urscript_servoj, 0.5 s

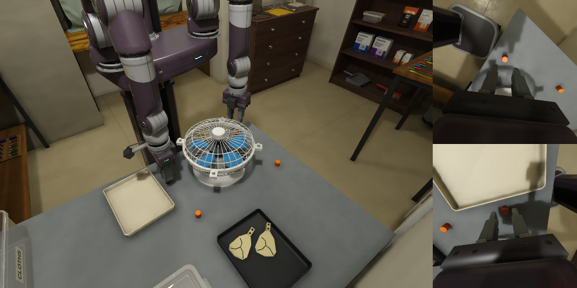R joints 12 24 72 84 -20 1 -70, 308 -243 46, -1 0 -100, -98 21 1, 32. L joints -19 23 59 96 3 3 -61, 312 103 87, -2 0 -100, 97 23 -2, 32. Torso joints 823. Base. Camera 783 -473 632, -52 52 -68, 71 70 -2
servoj([0.2137, 0.4168, 1.2572, 1.4638, -0.3554, 0.0107, -1.2224]) # right
rq_move(169) # right
servoj([-0.3271, 0.4071, 1.0253, 1.6776, 0.0551, 0.0466, -1.0700]) # left
rq_move(168) # left
set_torso([0.823])
set_base([0.000, 0.000, 0.0000])

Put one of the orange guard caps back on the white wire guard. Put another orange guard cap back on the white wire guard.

servoj([0.2138, 0.4145, 1.2602, 1.4627, -0.3558, 0.0113, -1.2223]) # right
servoj([-0.3138, 0.5639, 1.0229, 1.6136, -0.0921, -0.0506, -0.9877]) # left
set_base([0.000, 0.000, 0.0001])
